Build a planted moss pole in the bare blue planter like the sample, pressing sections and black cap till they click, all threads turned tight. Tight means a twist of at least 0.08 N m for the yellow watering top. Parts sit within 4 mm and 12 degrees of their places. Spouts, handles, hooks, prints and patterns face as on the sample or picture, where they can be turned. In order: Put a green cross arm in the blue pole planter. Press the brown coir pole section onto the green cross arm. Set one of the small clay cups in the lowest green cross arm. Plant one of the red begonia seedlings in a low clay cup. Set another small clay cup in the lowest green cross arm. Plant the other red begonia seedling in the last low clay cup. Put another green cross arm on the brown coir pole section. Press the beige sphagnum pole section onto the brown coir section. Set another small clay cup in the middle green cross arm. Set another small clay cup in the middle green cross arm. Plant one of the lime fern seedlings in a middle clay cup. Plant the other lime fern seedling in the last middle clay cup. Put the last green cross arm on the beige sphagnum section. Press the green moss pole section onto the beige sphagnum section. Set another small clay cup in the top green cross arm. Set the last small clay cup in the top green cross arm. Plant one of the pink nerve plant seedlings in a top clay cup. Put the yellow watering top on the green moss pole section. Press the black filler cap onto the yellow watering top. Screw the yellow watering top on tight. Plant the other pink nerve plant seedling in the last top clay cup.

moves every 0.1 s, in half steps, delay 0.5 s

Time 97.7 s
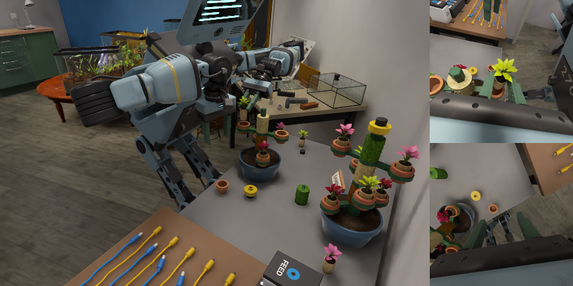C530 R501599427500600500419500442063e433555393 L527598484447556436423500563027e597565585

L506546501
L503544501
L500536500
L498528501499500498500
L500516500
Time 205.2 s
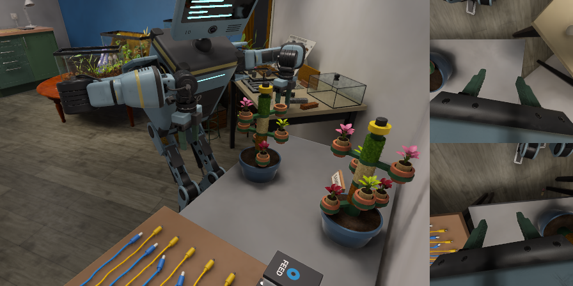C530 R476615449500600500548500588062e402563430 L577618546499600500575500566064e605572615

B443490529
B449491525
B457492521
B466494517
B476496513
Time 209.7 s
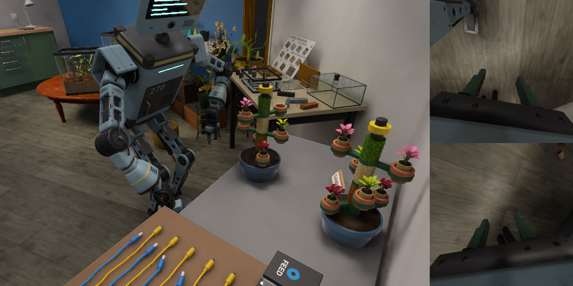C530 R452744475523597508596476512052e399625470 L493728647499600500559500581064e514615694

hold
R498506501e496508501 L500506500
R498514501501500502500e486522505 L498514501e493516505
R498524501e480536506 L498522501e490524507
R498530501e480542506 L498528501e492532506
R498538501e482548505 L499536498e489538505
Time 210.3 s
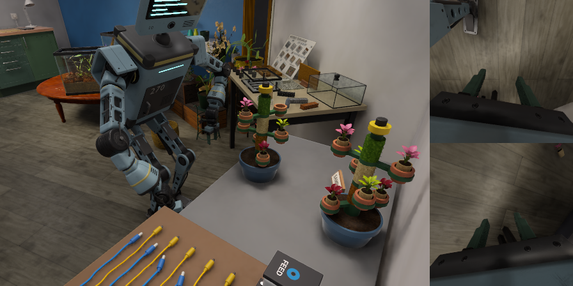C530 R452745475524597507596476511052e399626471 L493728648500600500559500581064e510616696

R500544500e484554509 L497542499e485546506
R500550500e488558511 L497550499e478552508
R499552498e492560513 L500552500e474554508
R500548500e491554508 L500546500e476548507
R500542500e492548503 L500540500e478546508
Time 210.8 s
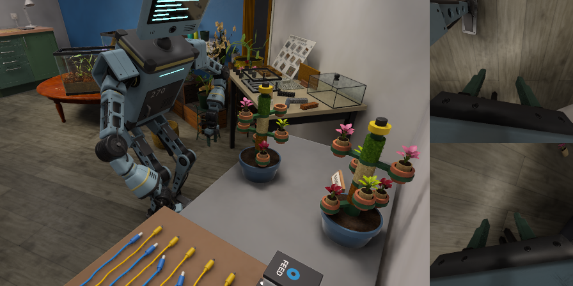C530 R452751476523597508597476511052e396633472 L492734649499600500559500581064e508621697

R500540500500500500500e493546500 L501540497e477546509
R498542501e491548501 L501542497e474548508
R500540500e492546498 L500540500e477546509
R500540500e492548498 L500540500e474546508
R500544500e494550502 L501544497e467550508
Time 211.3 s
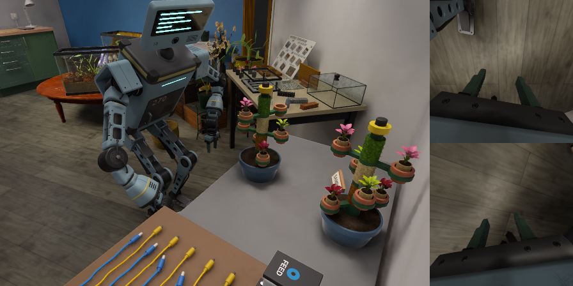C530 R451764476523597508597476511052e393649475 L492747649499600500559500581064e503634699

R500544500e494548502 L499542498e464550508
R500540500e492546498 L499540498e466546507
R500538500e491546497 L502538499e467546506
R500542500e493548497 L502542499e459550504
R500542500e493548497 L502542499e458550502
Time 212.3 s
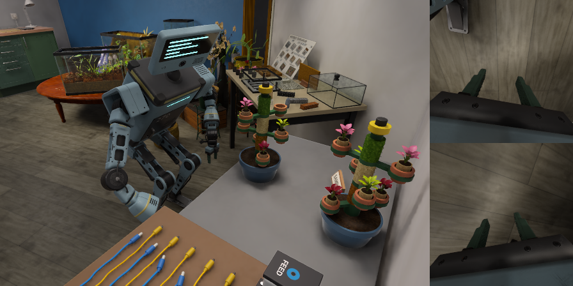C530 R451787476523597508597477511052e389674475 L492770648499600501559500581064e487660703

R502540499e492548498 L502540499e453548489
R500540500e493548500 L502540499e452548487
R501538497e492546498 L502540499499500498500e457546486
R502538499e493548500 L502540499e458546485
R502540499e493548500 L502540499e460546481
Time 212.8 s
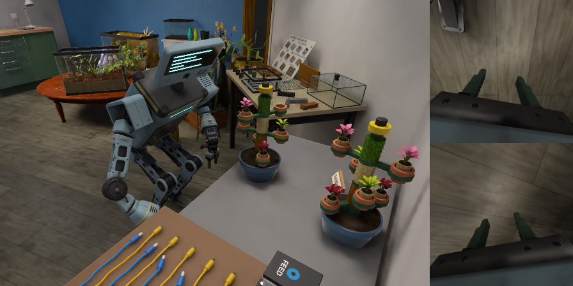C530 R451798476523597508597476511052e387688474 L492781648499600501559500581064e475673702

R502542499e493548505 L502542499e461548478
R502538499e493546505 L503540501e464544479
R500538500e493544507 L503538501e468542478
R502534499e493542507 L502536499e472538480
R501530502e490538507 L500530500501500497500e477532484
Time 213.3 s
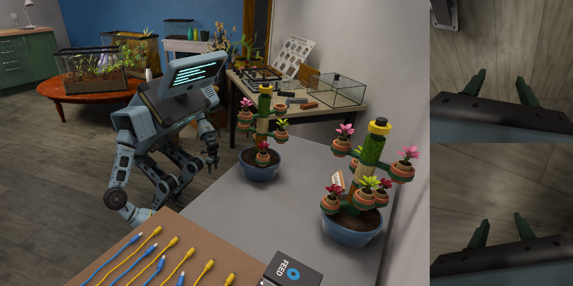C530 R452809475523597508597477511052e385701474 L492792648499600500559500581064e463686699

R502520499e491530508 L500522500e482524488
R499514498e492522513 L502514499e489516491
R500508500499500498500e495512513 L502508499e494508495
Le499502498
hold
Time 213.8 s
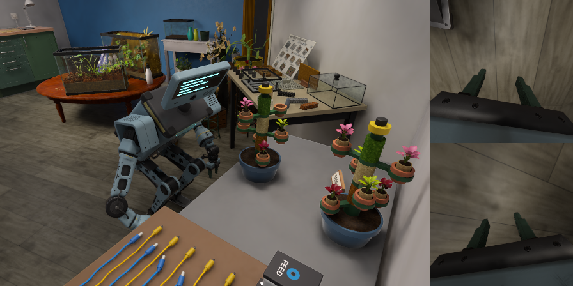C530 R452819475523597508596476511052e383713475 L493802648499600500559500581064e454698693

hold
B501500501
L500500500 B504502507
B511506518
B520511532
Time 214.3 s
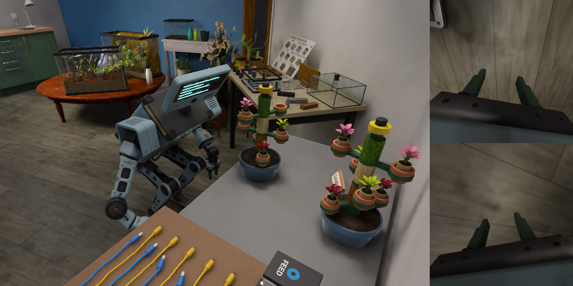C530 R452822475523597507596476512052e381718478 L493805648500600500559500581064e451702691

B527516545
B533520556
B537522565
B541524571
R500500500 B543526574
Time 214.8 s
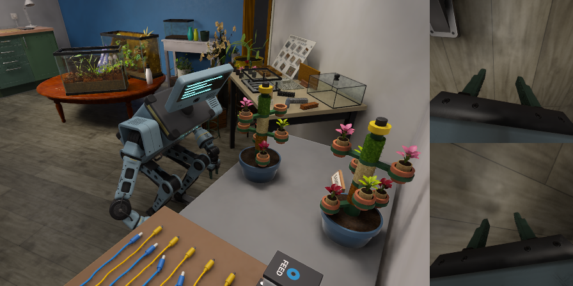C530 R460822476523597508596476515052e387718477 L494805651500600500556499583064e451702692

B543527575
B542526573
B540525569
B536522562
B531518553
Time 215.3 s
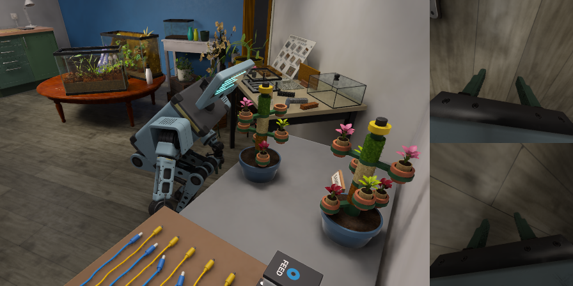C530 R510822490521597513590476537052e435718473 L503805668500600500535499594064e451701698

B524514543
B517510531
B510506517
hold
hold
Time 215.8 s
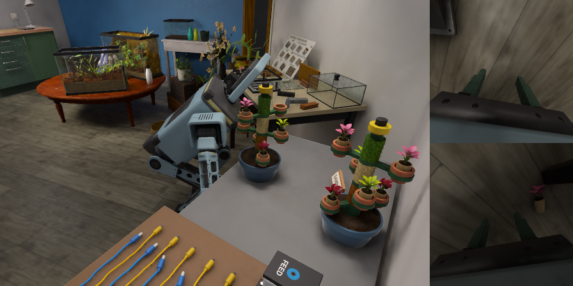C530 R560822519516597518577476559052e493718484 L508805689500600500510500600064e450701705

hold
hold
hold
R516510506498500501495
R531522510499498503500
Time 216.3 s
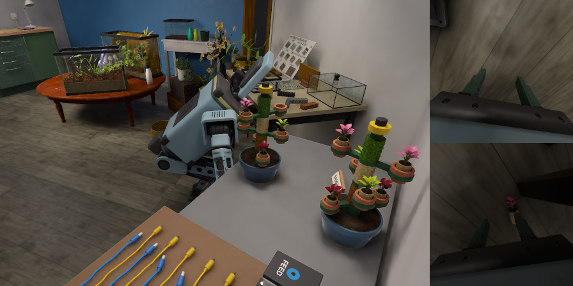C530 R573822531515597519573476564052e514718492 L508805696500600500502500600064e449702708

R539528514499498503500
R538528513498498504500
R536526514
R534522511498498501500
R519512506498498501500
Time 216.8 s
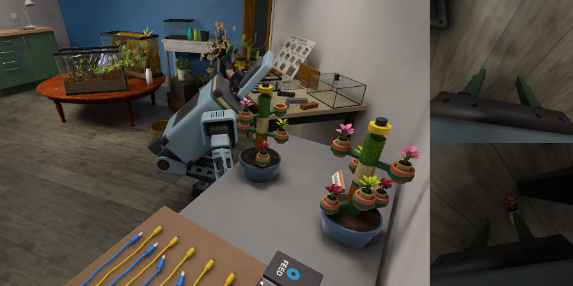C530 R574823531515597519573476564047e515719493 L508805696500600501502499600064e449702707

hold
R499502498
hold
hold
R502508503
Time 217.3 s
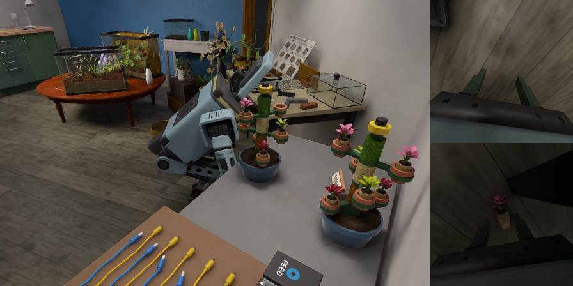C530 R585830534512598518572479566047e525724504 L508805696500600501502499600064e449702707

R503520505
R503524505498500501500
R502524503
R503524505
R502524503
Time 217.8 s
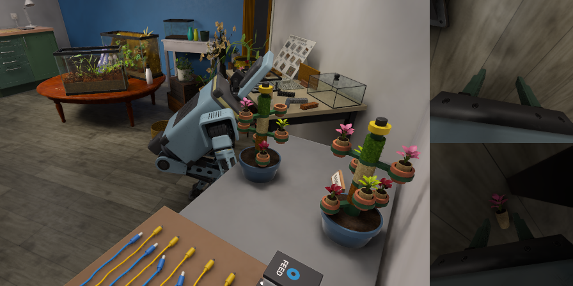C530 R585831534511598518572479566047e526724505 L508805696500600500502500600064e449702707

R503522505
R503522505498500501500
hold
R500504500
hold
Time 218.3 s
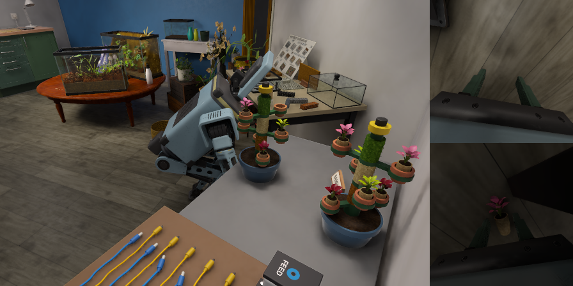C530 R586837536511598518572480566047e529727511 L508805696500600501502499600064e449702707

hold
R500500500500500500484
hold
hold
hold
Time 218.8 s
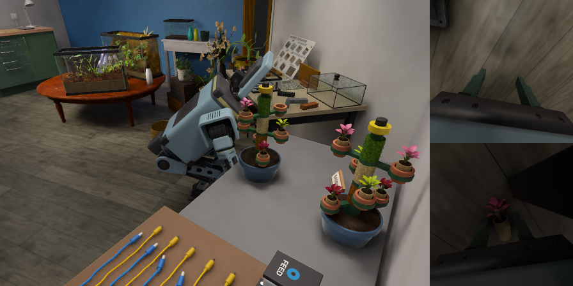C530 R586841536510598517572481567047e532728517 L508805696500600501502499600064e449702707

hold
hold
R500500500500500500497
R500500500500500500496
hold
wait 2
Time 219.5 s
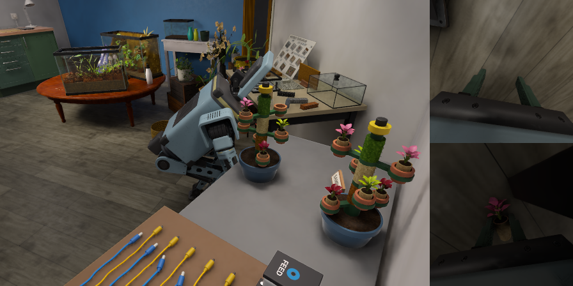C530 R586841536510598517572481567031e532728517 L508805696500600500502499600064e449702707

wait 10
R494480495
R485458489
R475452481
R466456479e462476434
R458464478
R452472477
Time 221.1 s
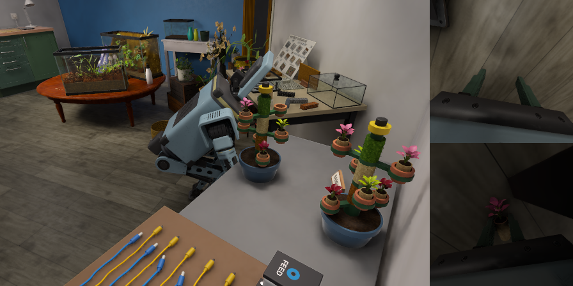C530 R586841536510598517572481567028e532728517 L508805696500600500502499600064e449702707

R449480475
R447484473
R446488474
R447490476
R451494478
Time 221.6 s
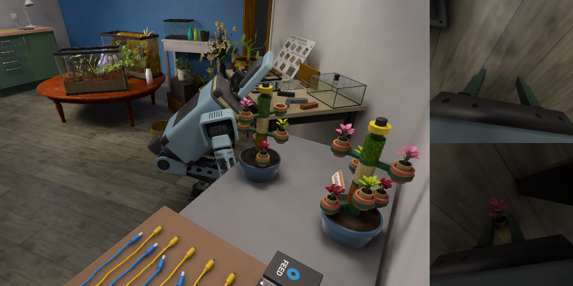C530 R579829531510598517572481567028e522723500 L508805696500600500502500600064e449702707

R458496481
R475498488
hold
R499500498
hold
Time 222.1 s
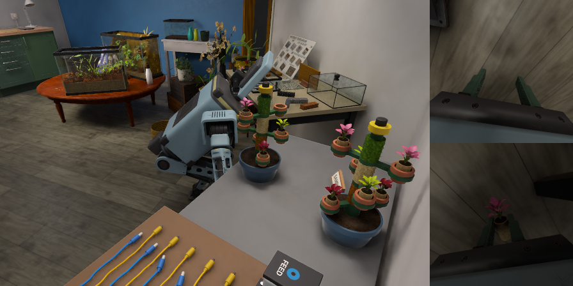C530 R564825525510598517572481567028e511717490 L508805696500600500502500600064e449702707

hold
hold
B497500496
B489501486
B478504472
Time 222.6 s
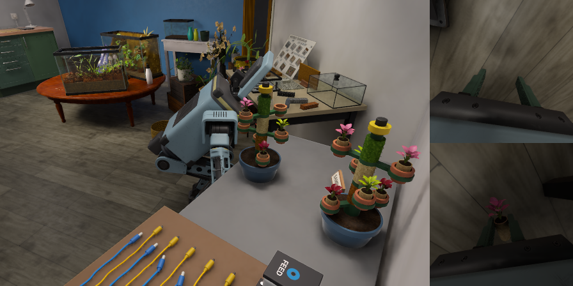C530 R559824522510598517572481567028e507715487 L508805696500600501502499600064e449702707

B466506458
B457508446
B450510437
B445511431
B443512427
B444512427
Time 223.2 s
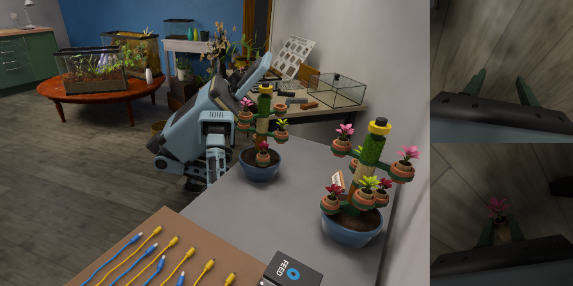C530 R550825519511598516575481564028e497715487 L507805695500600501506499600064e448702709

B446511431
B451509438
B459508448
B469506459
B479504473
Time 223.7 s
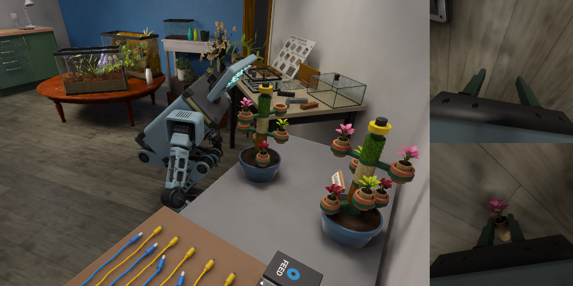C530 R500825509515598513588481544028e441715491 L499805691500600501530499595064e446702718

B490501487
hold
hold
hold
hold
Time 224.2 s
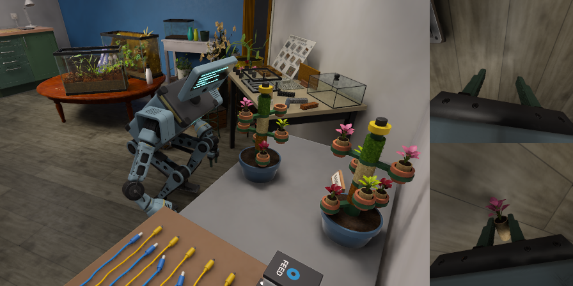C530 R454824512517598510595481524028e392715506 L492805688500600500550499587064e446702727

hold
R500498500 L500498500e490502492
R500492500e494498509 L500494500e472502478
R500484500e489494515 L500484500e472494480
R500472500e487486516 L500472500e488480496
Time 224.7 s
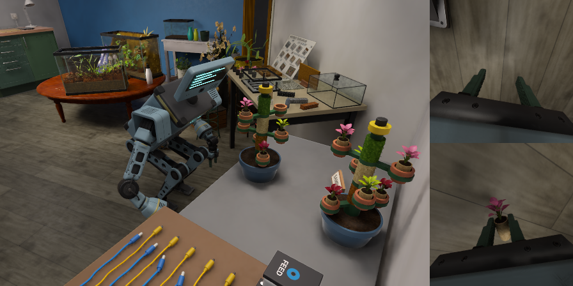C530 R449824512517598509596481522028e387715508 L492805688500600500552500586064e446702728

R500460500e486476515 L500462500e507466514
R502450499e486468515 L502452499e523454530
R502446499e485464513 L502446499e533448538
R502452499499500498500e489464512 L500452500e530450533
R500458500e495466513 L500458500e527454525
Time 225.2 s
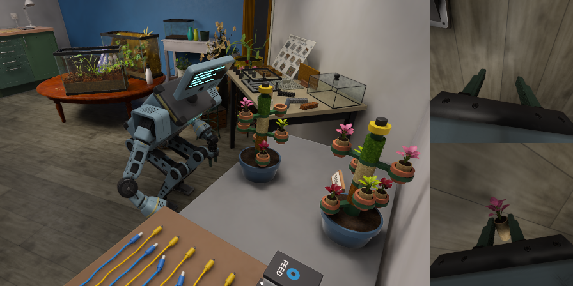C530 R449822512517598509596481522028e386714509 L491802688500600500552500586064e442701725

R502456499e495464513 L500456500499500498500e529452524
R503456501e497464514 L500458500e526454521
R500458500e497464514 L500460500e524456517
R499460498e500464514 L500462500e525460515
R500460500e500464514 L500460500e525458515
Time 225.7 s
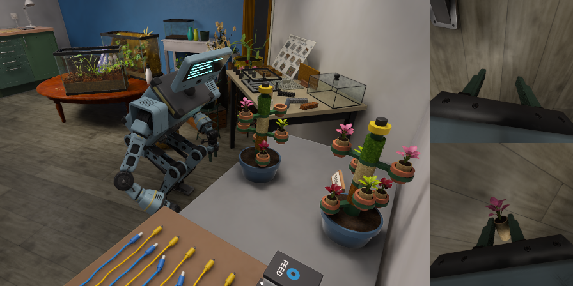C530 R449809512518598509596481522028e382705513 L492789688501600500552499586064e448690732

R503458501e499462513 L500456500e525456515
R502460499e501464512 L500460500e522458511
R500460500e500464514 L500462500e524458510
R498460501e500464514 L500460500e524458510
R498462501e500464514 L498460501e523458508
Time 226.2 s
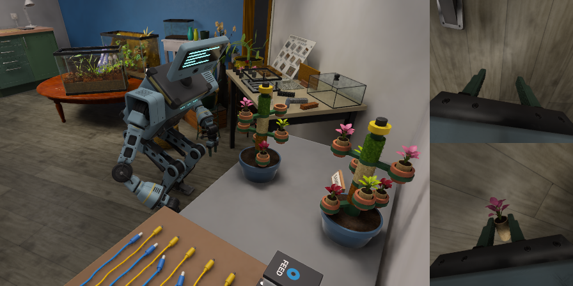C530 R449797512518598509596480522028e381695517 L492778688502600500552499586064e454677737

R498462501e500464514 L498460501e524456510
R500462500e502464513 L500460500501500502500e526456509
R500462500e502464513 L500462500e527458508
R498460501e500466514 L498460501e530454508
R498464501e503468518 L498464501e532454507
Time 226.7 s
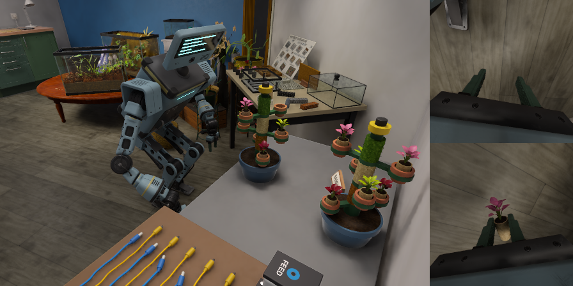C530 R450787512518598509596480522028e381685520 L492768688502600500552499586064e461666740

R497474502501500502500e509470520 L497472502e528460502
R497484502e508482519 L497482502e527470501
Re502496513 L498492501e524484503
hold
hold
